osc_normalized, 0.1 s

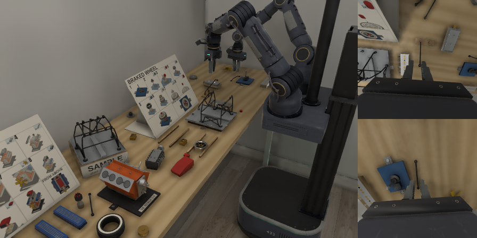R 492 -303 65, 0 0 -100, 99 -17 0, 14. L 497 39 174, 4 -1 -100, 4 -100 2, 20. Base. Camera -188 1421 751, 48 -72 -50, -84 -54 -3

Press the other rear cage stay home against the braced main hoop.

[0.000, -0.002, -0.001, 0.000, 0.000, 0.000, 0.74, 0.006, -0.012, -0.048, 0.000, 0.000, 0.000, 0.63, 0.000, 0.000, 0.000]
